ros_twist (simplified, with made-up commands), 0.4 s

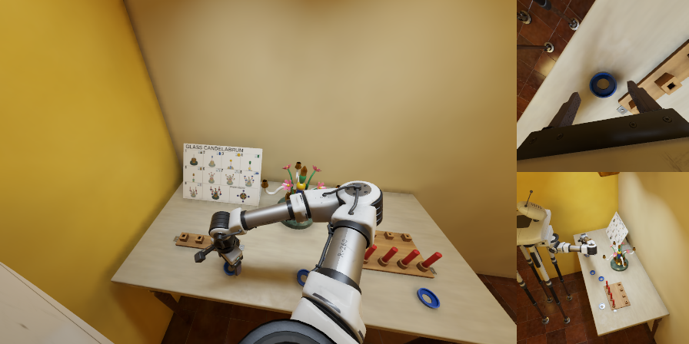R 483 241 835, -1 0 -100, 36 93 0, 85. Base. Camera 250 32 1486, 73 29 -62, 37 -93 0

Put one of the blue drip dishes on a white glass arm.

twist: {linear: {x: 0.003, y: -0.001, z: -0.028}, angular: {x: 0.00, y: 0.00, z: 0.00}}
gripper: {position: 0.085}
cmd_vel: {linear: {x: 0.000, y: 0.000}, angular: {z: 0.000}}
